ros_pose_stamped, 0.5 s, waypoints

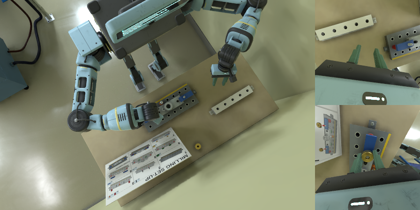R 456 -169 81, 0 0 -100, -91 -41 0, 31. L 492 212 133, 35 -20 -92, -49 -87 0, 39. Base. Camera 558 -179 1199, -12 6 -99, 52 86 -2
right_pose: {position: {x: 0.4563, y: -0.1687, z: 0.0808}, orientation: {x: 0.839, y: -0.544, z: 0.001, w: 0.000}}
right_gripper: {position: 0.0312}
left_pose: {position: {x: 0.4925, y: 0.2117, z: 0.1325}, orientation: {x: 0.947, y: -0.246, z: 0.199, w: 0.053}}
left_gripper: {position: 0.0388}
base: {forward: 0.0000, left: 0.0000, turn_left: 0.000}

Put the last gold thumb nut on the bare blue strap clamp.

right_pose: {position: {x: 0.4563, y: -0.1687, z: 0.0808}, orientation: {x: 0.837, y: -0.547, z: 0.001, w: 0.000}}
right_gripper: {position: 0.0433}
left_pose: {position: {x: 0.4923, y: 0.2115, z: 0.1327}, orientation: {x: 0.947, y: -0.246, z: 0.199, w: 0.053}}
base: {forward: 0.0000, left: 0.0001, turn_left: 0.000}
